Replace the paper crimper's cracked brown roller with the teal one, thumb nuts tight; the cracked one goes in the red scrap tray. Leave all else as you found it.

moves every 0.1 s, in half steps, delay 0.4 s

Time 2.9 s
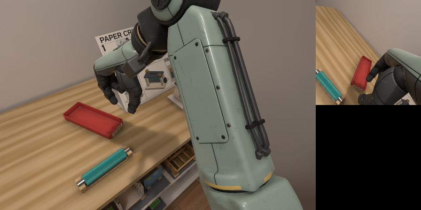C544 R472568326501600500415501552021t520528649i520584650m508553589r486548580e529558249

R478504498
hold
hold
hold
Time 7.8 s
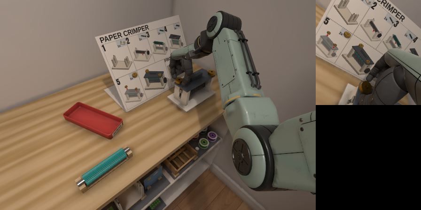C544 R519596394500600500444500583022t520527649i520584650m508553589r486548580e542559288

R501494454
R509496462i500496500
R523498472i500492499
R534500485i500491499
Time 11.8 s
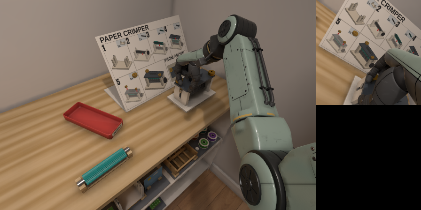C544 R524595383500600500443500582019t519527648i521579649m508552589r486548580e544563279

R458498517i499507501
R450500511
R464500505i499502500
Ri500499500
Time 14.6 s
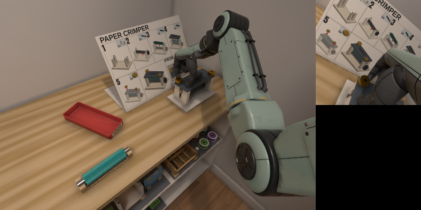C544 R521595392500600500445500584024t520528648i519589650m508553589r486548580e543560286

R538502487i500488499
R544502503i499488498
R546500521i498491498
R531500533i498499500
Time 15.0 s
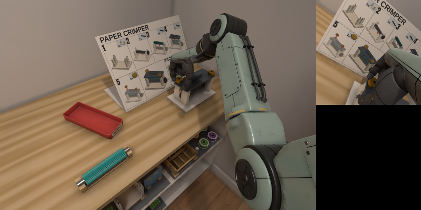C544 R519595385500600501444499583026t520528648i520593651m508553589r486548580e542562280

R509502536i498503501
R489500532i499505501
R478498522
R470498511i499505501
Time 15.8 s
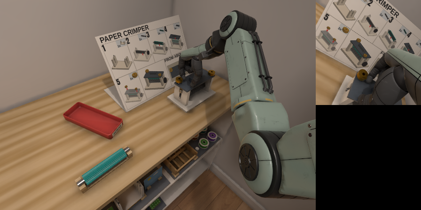C544 R526595391500600500445500583020t520528648i520580649m508552589r486548580e544560286

R505500462
R521502468i500493499
R532502481i500491499
R540502495i499490498
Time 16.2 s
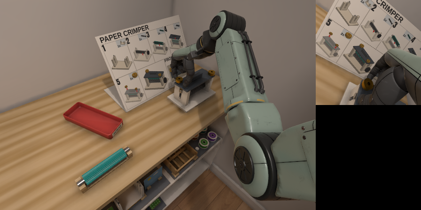C544 R519594390500600500445500583025t520528648i519590650m508553589r486548580e542561284

R544500511i498491499
R542500525
R523502532i498503501
R503502534i498504500
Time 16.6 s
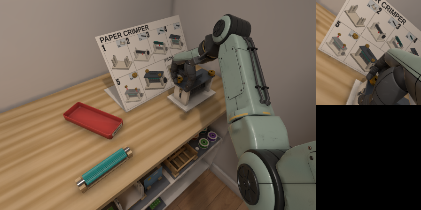C544 R520594383499600500444499583024t520527648i522588651m508552589r486548580e543563278

R483498530i499505500
R472498521
R462498517i499505501
R452500511i499504501
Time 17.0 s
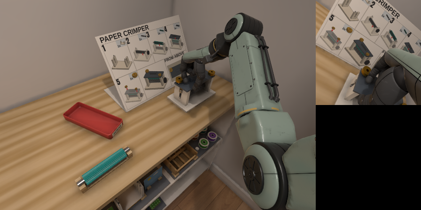C544 R528595387499600500445499583019t520527648i520579649m508552589r486548580e545562282

R466500503
R488498500i500499500
R502498500
hold
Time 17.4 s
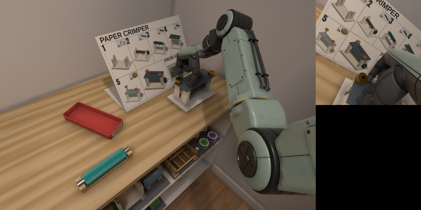C544 R523594393500600500445500584022t520528648i520584650m508553589r486548580e543559287

hold
hold
R496500478
R497500458
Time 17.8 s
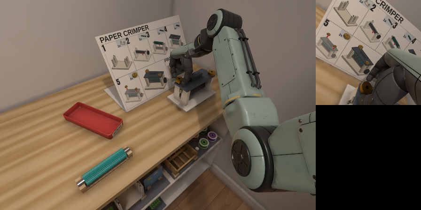C544 R519594393500600500445500583022t520528648i520585650m508553589r486548580e542559288

R503502456
R511502464
R523502472i501491499
R534502483i500488498
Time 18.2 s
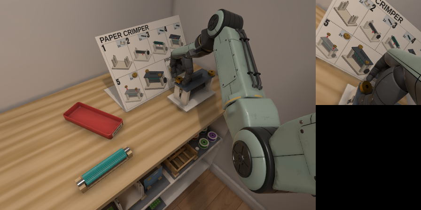C544 R519594392500600500445500583022t520528648i520585650m508552589r486548580e542560286

R542502499i499489498
R546500515i498489498
R533500531
R515502536i498501500
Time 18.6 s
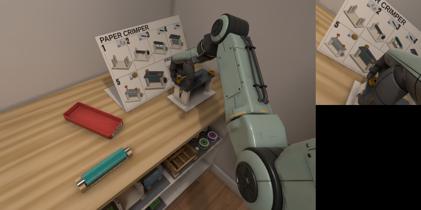C544 R519594384500600501444499583025t520528648i521591651m508552589r486548580e543563279

R495500534i499504501
R481500528i499507501
R472500515
R466500507i499506501
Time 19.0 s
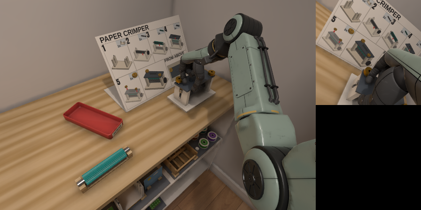C544 R527594386499600501444499583019t520527648i521578649m508552589r486548580e545562281

R464500505
R470500507i500499500
R482500506i500498500
R498500502
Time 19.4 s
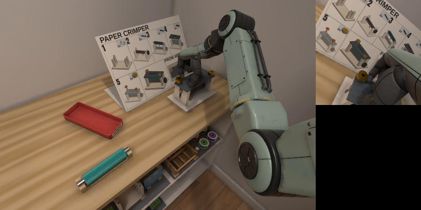C544 R525594392500600500445500584022t520528648i520584650m508553589r486548580e544560286

hold
hold
Rt500501500i501496499
Rt500504500i501493499
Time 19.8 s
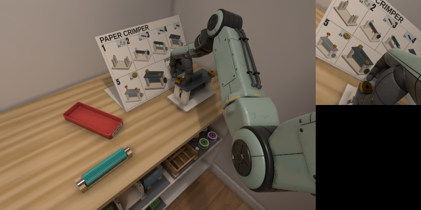C544 R518595393500600500445500583023t520528648i519586650m508552589r486548580e542559288

Ri501494500
Rt500504500
Rt500503500i500497500
Rt500503500i500495500
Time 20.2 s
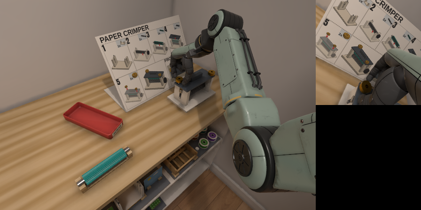C544 R519595393500600500445500583022t520528648i520585650m508552589r486548580e542559288

Rt500504500i500499500
Rt500504500
R500500500t500501500i501496499
Rt500504499i501491498m500500499r500500498
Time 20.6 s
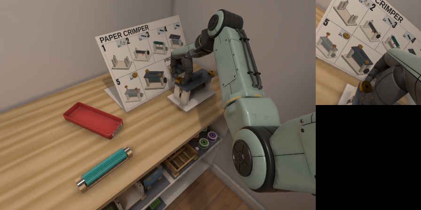C544 R519595393500600500445500583015t520532648i521579650m508552589r486548580e542559288

Rt500508498i501487497m500500496r500500496
Rt501511497i502487496
R500500500500498500500i502487497m500500496r500500496
R502498500500484500500t501511497m500500496r500500497
R502498500500470500500m500500496r500500497
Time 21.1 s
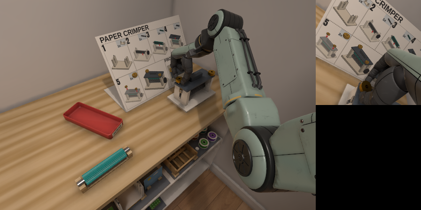C544 R519594393500600500445500583012t520534649i521578650m508553589r486548580e542559288

R500500500500460500500m500500496r500501497
R500500500500454500500
R500500500498452500500m500500496r500501497
R500500500498452500500
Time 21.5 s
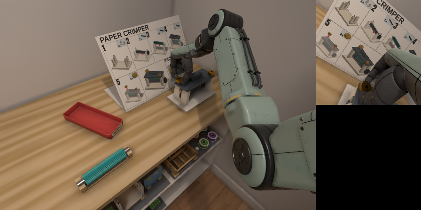C544 R519594394500600500440500580011t520535648i521576650m508553584r486549575e542559289

R500500500500452500500m500500497r500501497
R500496500500456500500m500501497
R500476498498472500500
R494462492r500501498
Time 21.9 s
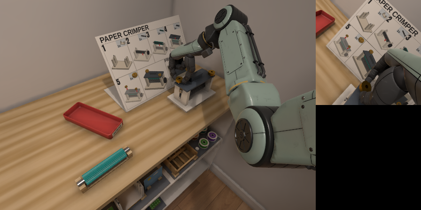C544 R519595394500600500417500556011t520535648i521576651m508553580r486550571e545555296

R474478476
R455510455
R447540449
R449562451
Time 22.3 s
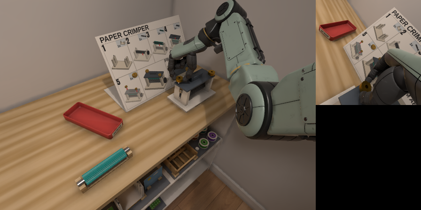C544 R519593393500600500404500528011t520535648i521576651m508554576r486550569e546549305

R453574455
R459576459
R469576467
R476572478
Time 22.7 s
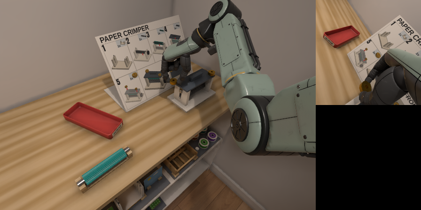C544 R510594385500600500404500528011t520535648i521576650m508554576r486551567e542554298

R488560488
R496544496
R500522498
hold
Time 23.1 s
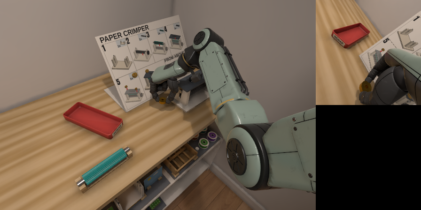C544 R501610377500600500404501528011t520535648i521576650m508554576r486551567e539559288

hold
R500500500
Rt501509498i501491497
Rt500503499i500497499
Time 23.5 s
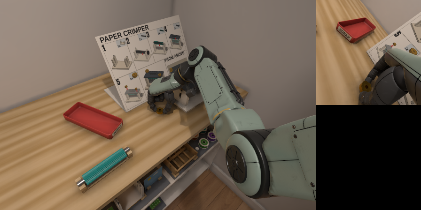C544 R500620375500600500404500528012t520534648i521576650m508554576r486551567e539560286

R500498500t500499500i500501500
R500496500
R500492500t500499500i500501500
R500472500500502500500i500501500
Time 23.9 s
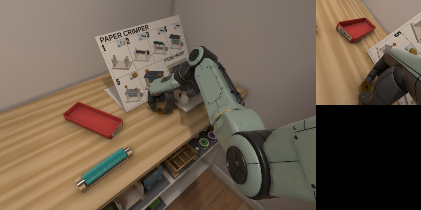C544 R500620375500600500404500528012t520534648i521576650m508554576r486551567e539560286

R504446502500506500500t500497500i500503500
R512422508500516500500t500494500i499508500m500499503r500499504
R526410514500526500500m500499507r500499506
R546414527500532500500t500497500i499504499r500499506
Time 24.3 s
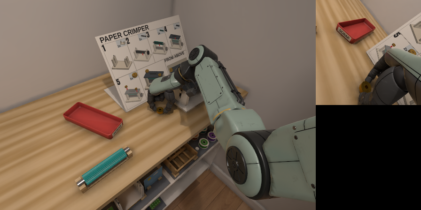C544 R500619375500600500404500528015t520532648i521578650m508554576r486551567e539560286

R565428539500534500500m500500507r500499507
R579444547498534500500m500500507r500499506
R585458552498534500500m500500503r500499505
R589470556500534498500m500500503r500499503
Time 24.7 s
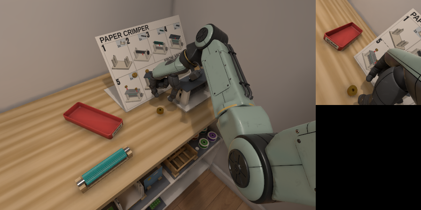C544 R504601377500600501409500542023t519527648i520585650m508553580r486550571e540560285

R591482556500534498500m500500503
R593488556500532500500m500500503
R593492556500532500500
R589498554502532498500
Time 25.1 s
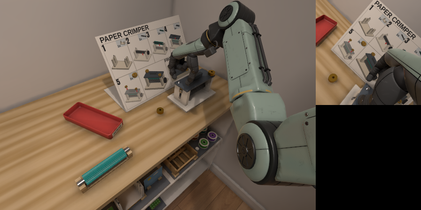C544 R522590388500600500424500565023t519527648i520585650m508553587r486549578e544558290

R583502550502530498500
R567502539502524498500
R547502529502518498500
R524502514502510498500
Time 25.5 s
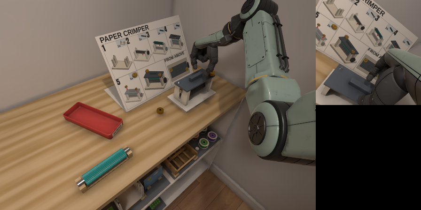C544 R542587401499600499442500582023t519527648i520585650m508552589r486548579e551554297

hold
R498500500500500498500
hold
R498502500t500501500
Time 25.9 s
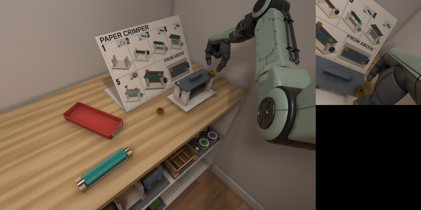C544 R555588408499600500457500590023t519527648i520585650m508552589r486548579e555551301

R496514500t500502500i500499500
R494528500t500506499i500495499m500500498r500500498
R496534500t500499500i500501500m499500500r500500501
R498532500t500503500i500497500r501500500
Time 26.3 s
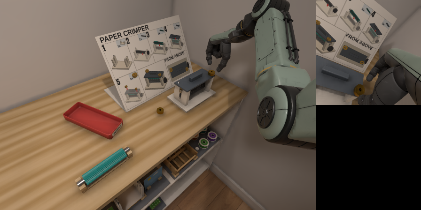C544 R555588408500600500457500590023t519527648i520585650m508552589r486548579e555550302

R500518500t500497501i500502501r500500501
Rm500500501
hold
Rt500499500
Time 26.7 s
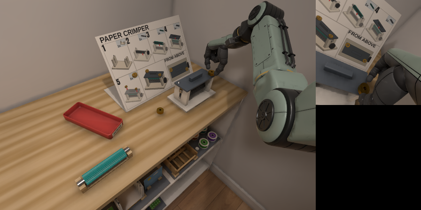C544 R555594409500600500457500590019t519530648i520584649m508552588r486548579e555551301

R500500496
R496500480
R493498462
R495498458
R505500462i500496499
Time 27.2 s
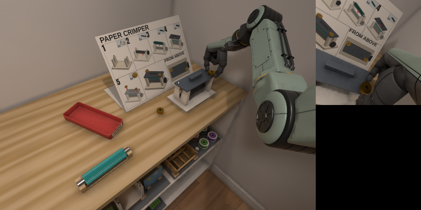C544 R555595408500600500457500590022t519528649i520585650m508552589r486548579e555552300

R519502470500500500500i500493499
R530502479i499491499
R540500495i499491499
R546500511
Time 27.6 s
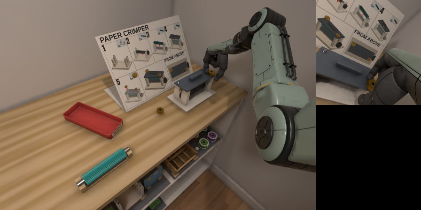C544 R553595401500600500457500590025t519528649i520591651m508552590r486548579e554555294

R536500525i498500500
R521500532i498503500
R501500534i498504500
R487498532i498506501
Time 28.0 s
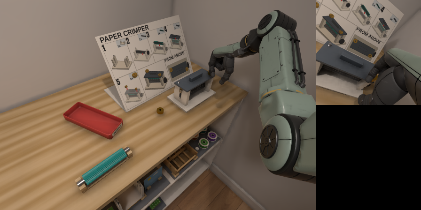C544 R559595397500600501456499590019t519528649i521579649m508552590r486548579e555557291

R474500522i498506501
R464500511i498506501
R458502495i498505500
R462502481
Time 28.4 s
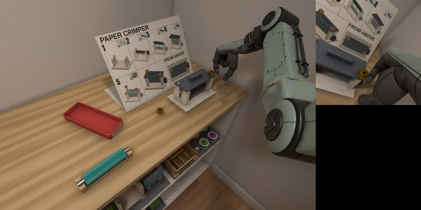C544 R562595404500600500457500590019t519528649i520579649m508552590r486548579e558553297

R477500470i499498500
R493498464i499495499
R511500468i500494499
R523502472i500491499
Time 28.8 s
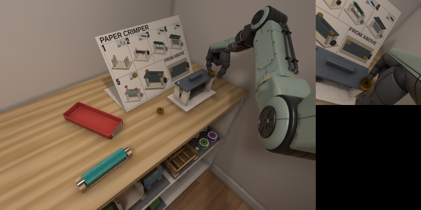C544 R556595406500600500458500591024t519528649i519589650m508552590r486548579e555553298

R534500485i500489499
R544500499i499489499
R550500515i498491499
R537500529i498500500
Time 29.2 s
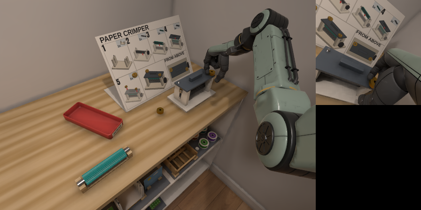C544 R554595399500600501456499590025t519528649i519591650m508552590r486548579e553556292

R515502534i498503500
R493500532i499504500
R480498526i499505500
R470496519i499506501
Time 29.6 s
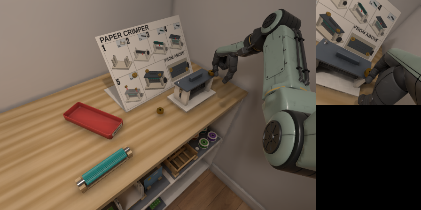C544 R562595399500600501457499590019t519528649i520578650m508552590r486548579e556556292

R462498505i499507501
R458500491
R464502475
R479500466
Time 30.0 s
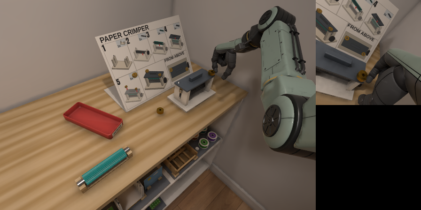C544 R561595406500600500458500591020t519528649i520581649m508552590r486548579e557553298

R501498466i500496500
R517500468i500494499
R528502477i500493499
R538502489i499491499
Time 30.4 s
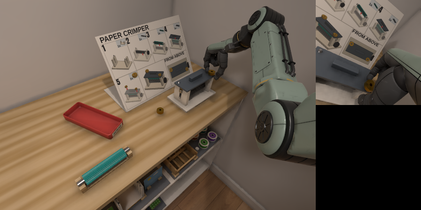C544 R553595404500600500457500590024t519528649i519589651m508552590r486548579e554554296

R544500505i499492499
R550500519i497494499
R533500533i498502500
R509502536i498504500
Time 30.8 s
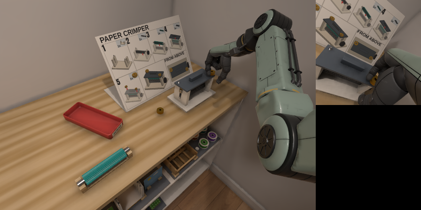C544 R555595398500600501456499590023t519528649i522588651m508552590r486548579e554557291

R487500532i499504500
R474498526i499505501
R462498521
R454500517i499504501
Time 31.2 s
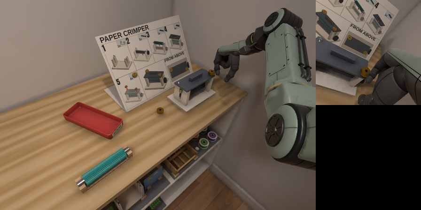C544 R563595402500600500457500590019t519528649i520579649m508552590r486548579e557555295

R468500509
R488498504i500500499
R500498500i500499499
R506500500
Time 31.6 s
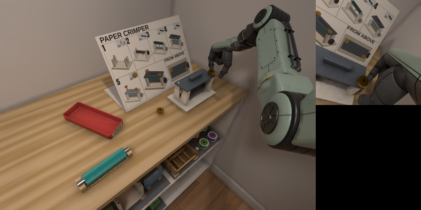C544 R557595408500600500458500591022t519528649i519585650m508552590r486548579e556552299

R502500496
R494500480
R491500462
R497500456
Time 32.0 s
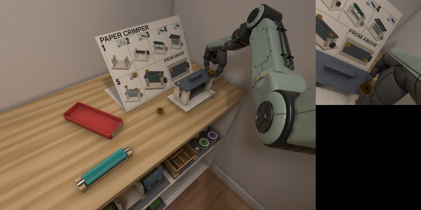C544 R555594408500600500457500590022t519528649i520585650m508552590r486548579e555552300

R507500460i500496500
R521502470i501492500
R532502479i500490499
R542500495i499490499
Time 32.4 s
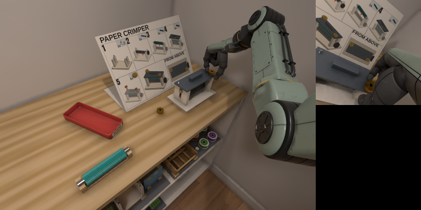C544 R553594403500600501457499590024t519528649i519589650m508552590r486548579e554554296

R546500511i499493499
R534500525i498500500
R519502532i498502500
R501500532i499504500
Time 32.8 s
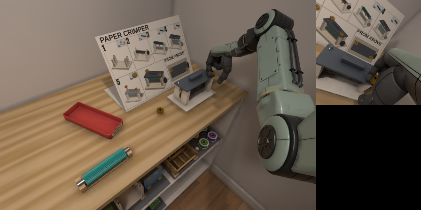C544 R556595397500600501456499590021t519528649i522583650m508552590r486548579e554557291

R487498530i499507501
R474500522i499506501
R464500511i499507501
R458500495i499505500
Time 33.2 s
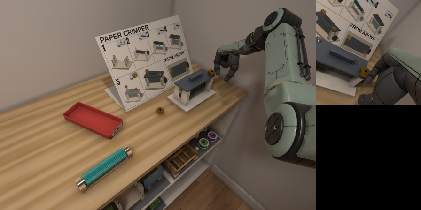C544 R563595402500600500457500590019t519528649i520579649m508552590r486548579e557554295

R462500481
R477500470i500497500
R493500464i500495500
R511502466i500494500
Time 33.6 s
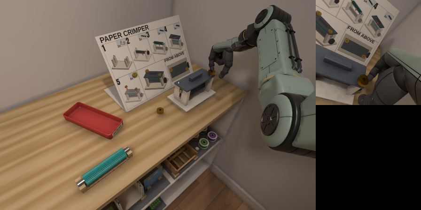C544 R558594407500600500458500591023t519528649i519588650m508552590r486548579e556552299

R525502472i501491499
R536502485i500489498
R544500499i499488498
R550500515i499491498
